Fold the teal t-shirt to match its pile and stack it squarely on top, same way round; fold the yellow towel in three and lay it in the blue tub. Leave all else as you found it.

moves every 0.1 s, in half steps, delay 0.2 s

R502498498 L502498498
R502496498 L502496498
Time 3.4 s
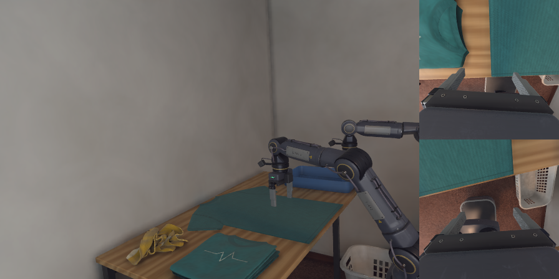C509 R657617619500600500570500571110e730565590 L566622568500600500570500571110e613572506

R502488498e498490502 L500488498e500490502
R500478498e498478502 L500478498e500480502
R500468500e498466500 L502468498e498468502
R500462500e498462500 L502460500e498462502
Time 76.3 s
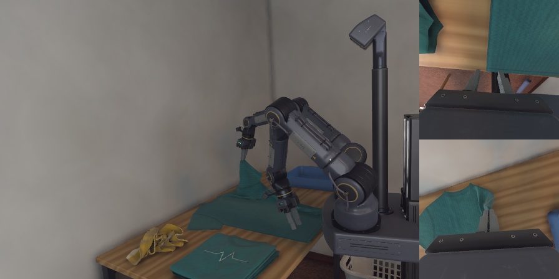C509 R539607709477594525571499570002e604532638 L579649564528594479560500580040e563527534

R482506469502474488500
R482510469502476488500
R481512467501476490500
R481514467503474490500e478512487
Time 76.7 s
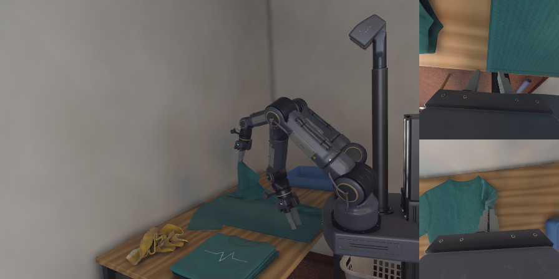C509 R535609704481596522557493582002e601533637 L579649564528594479560500580040e563527534

R481514467504474488500
R481514467502476488500
R481516467502476488500
R482518469504474488500
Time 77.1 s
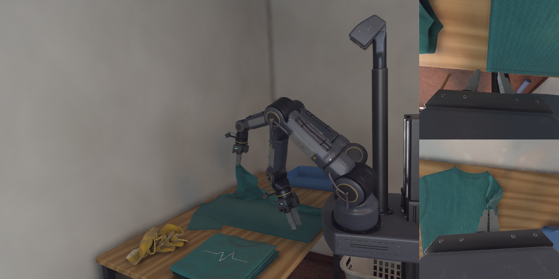C509 R531612698484597521543488589002e597535634 L579649564528594480560500580040e563527534

R482520469506476489500
R480522469506476489500
R480524469504476488500
R480526469504474488500
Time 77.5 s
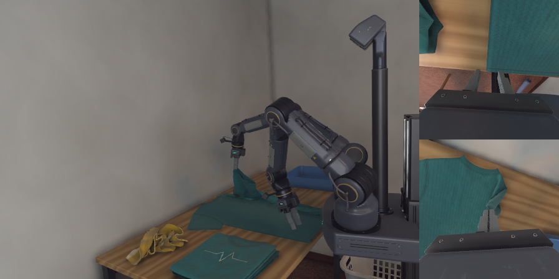C509 R527616692489597521526482595002e593538632 L579649564528594480560500580040e563527534

R482530469506474489500
R482530469505476491500
R482530469503476490500
R482528473504476488500
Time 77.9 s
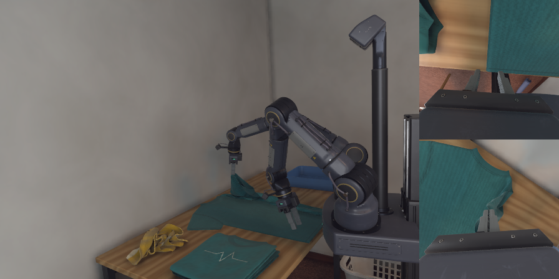C509 R523623686493597523507478597002e589542629 L579649564528594480560500580040e563527534

R482532473506476489500
R482532473508478489500
R484534471507478491500
R484534471505478491500
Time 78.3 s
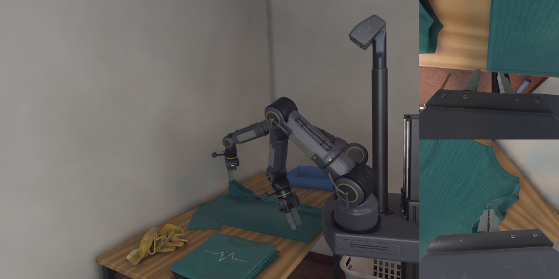C509 R519630680497597526487474596002e585546627 L579649564528594480560500580040e563527534

R484534473506478489500
R484536473508478489500
R483534475508480489500
R487528480505484493500
